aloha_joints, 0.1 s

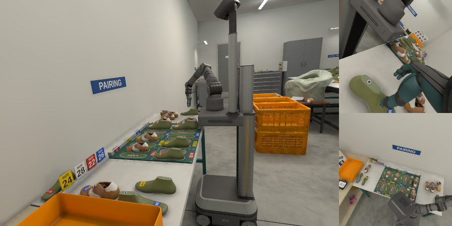R joints 73 48 22 81 5 85 -145, 304 -298 102, -1 1 -100, -1 100 1, 61, tips 13 2 104, 18 76 106, 3 76 105. Torso joints 585. Base. Camera 38 1365 464, 27 -93 -24, -96 -25 -9
[1.266, 0.835, 0.385, 1.405, 0.086, 1.490, -2.532, 0.76, 0.013, 0.002, 0.104, 0.018, 0.076, 0.106, 0.003, 0.076, 0.105, 0.585, 0.000, 0.000, 0.000]

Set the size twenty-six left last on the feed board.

[1.265, 0.884, 0.372, 1.372, 0.069, 1.471, -2.548, 0.76, 0.013, 0.002, 0.104, 0.018, 0.076, 0.106, 0.003, 0.076, 0.105, 0.585, 0.000, 0.000, 0.000]
